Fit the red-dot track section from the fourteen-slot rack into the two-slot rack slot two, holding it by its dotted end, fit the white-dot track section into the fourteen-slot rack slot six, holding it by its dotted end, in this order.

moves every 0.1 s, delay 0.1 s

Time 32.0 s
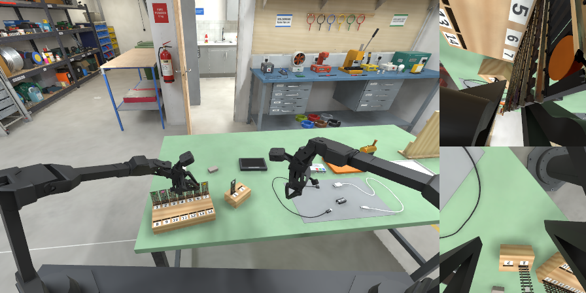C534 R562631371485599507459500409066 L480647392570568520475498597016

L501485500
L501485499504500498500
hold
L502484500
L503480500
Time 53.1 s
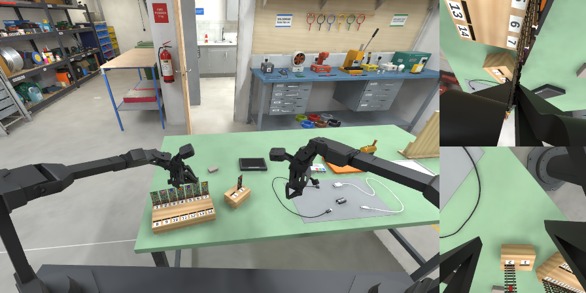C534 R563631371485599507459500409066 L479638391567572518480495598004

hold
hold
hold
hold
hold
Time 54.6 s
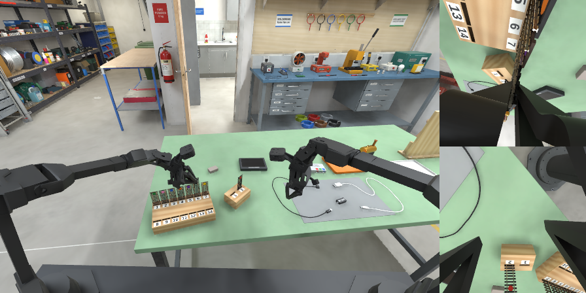C534 R563631371485599507459500409066 L479639391566573518479496598004

L501506505
L501508504
L501509504
L500510502
L499510502
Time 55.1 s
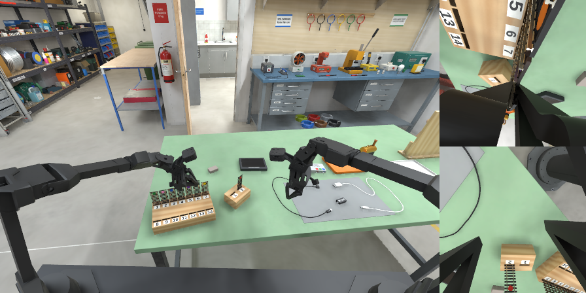C534 R563631371485599507459500409066 L479644392565574517479496598004

L500507501
L500503501500499499500
hold
hold
L502490502502500498500
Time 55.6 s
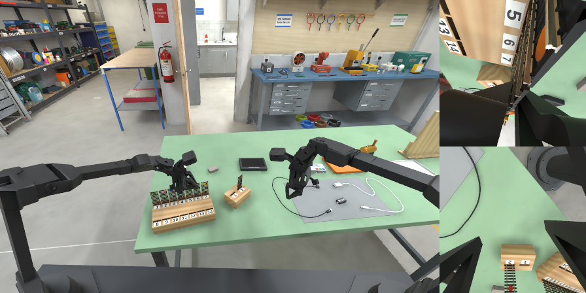C534 R563631371485599507459500409066 L479647392565574517479496598004

hold
hold
hold
L501490502502500499524
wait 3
L502489502501499498500
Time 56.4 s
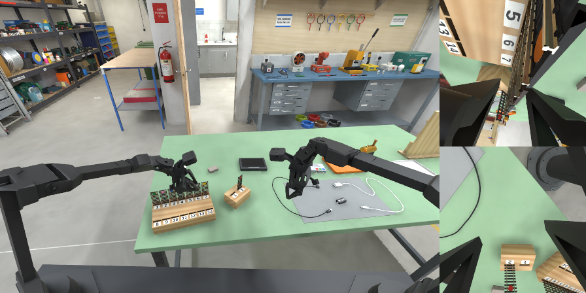C534 R563631371485599507459500409066 L479647392565574517479495598028

L501481502502499498500
L499471502503500497513
L496458502504500497500
L492445501505500496512
L486436500
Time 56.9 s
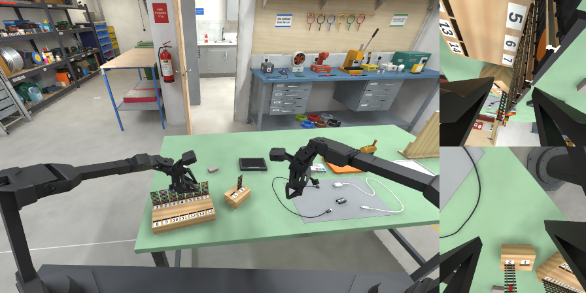C534 R563631371485599507459500409066 L479645391564575517479497598041

L481434497505500497513
L480439497
L482447498
L487460499
hold
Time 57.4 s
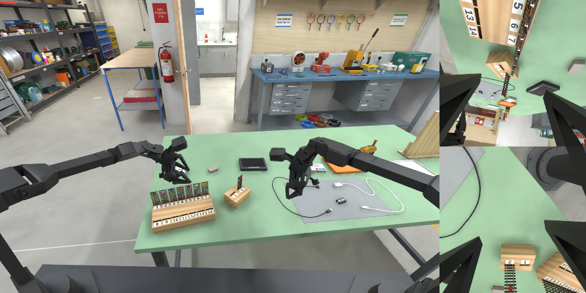C534 R563631371485599507459500409066 L472628389565574518479495598066

hold
hold
hold
hold
hold
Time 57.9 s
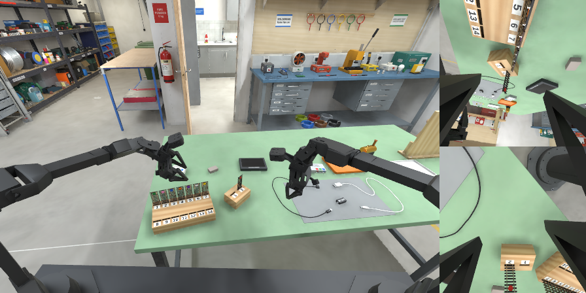C534 R563631371485599507459500409066 L470626389565574518479495598066

hold
hold
hold
hold
hold
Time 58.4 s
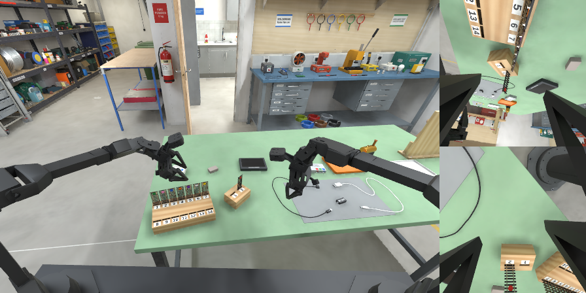C534 R563631371485599507459500409066 L470626389565574518479495598066

done
